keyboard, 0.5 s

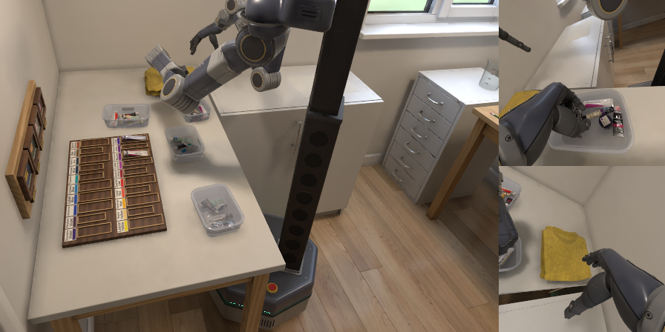R -123 652 1536, 0 100 0, -97 0 23, 96, tips 15 -12 123, 21 106 124, 4 106 125, -13 107 122, -28 104 102. L -151 766 1320, 16 98 -13, -66 0 -75, 9, tips 15 -30 124, 15 -64 126, 6 -43 74, -10 -40 66, -21 -39 60. Base. Camera 804, 6 63 78, 100 -9 0

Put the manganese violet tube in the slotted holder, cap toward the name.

L> d1 f19
